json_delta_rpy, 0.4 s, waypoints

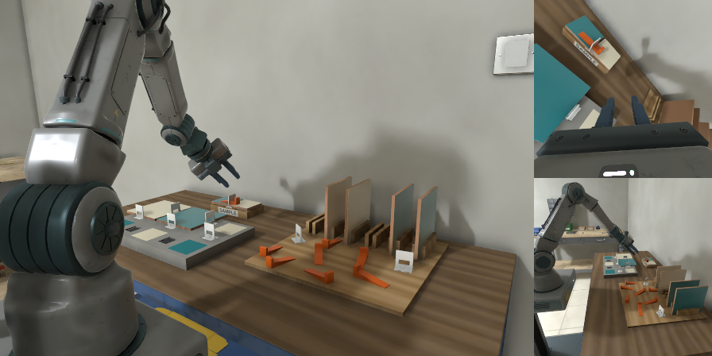R 625 241 982, 71 -10 -69, 51 -61 61, 30. Base. Camera -132 -457 1202, 78 59 -21, 60 -80 -2

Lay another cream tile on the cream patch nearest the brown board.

{"arm": {"position": {"x": 71.9, "y": -128.1, "z": 19.2}, "rotation": {"roll": 13.5, "pitch": 6.4, "yaw": -14.3}, "grip": 0.26}}
